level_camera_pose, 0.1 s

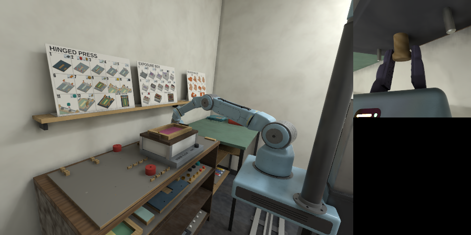R -12 392 1308, -21 86 46, -91 0 -42, 27. Base. Camera 1254, 1 21 98, 100 -6 0
R497598577479586546409500458027 B500500500

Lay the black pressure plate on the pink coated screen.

R497595577479586546409500458000
